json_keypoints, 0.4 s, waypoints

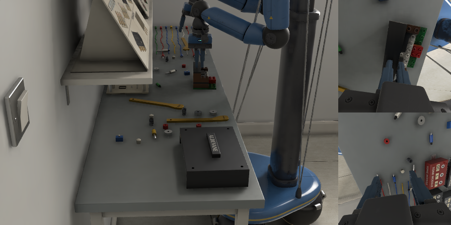R 325 -236 938, 25 -2 -97, 97 1 25, 60. L 301 59 876, 0 0 -100, -100 9 0, 12. Base. Camera 504 1878 1505, -4 -91 -42, -100 4 -1
{"right": {"points": [295.1, -233.9, 1054.6, 285.8, -237.0, 928.4, 363.6, -235.9, 948.2]}, "left": {"points": [300.2, 59.1, 996.4, 284.8, 60.4, 876.3, 316.3, 57.7, 876.4]}, "base": [0.0, 0.0, 0.000]}

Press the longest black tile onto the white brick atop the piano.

{"right": {"points": [293.8, -233.4, 1054.9, 284.6, -236.5, 928.7, 362.4, -235.4, 948.6]}, "left": {"points": [263.2, 158.3, 1007.9, 228.5, 161.7, 887.6, 299.9, 155.5, 888.2]}, "base": [-0.3, 0.1, 0.000]}
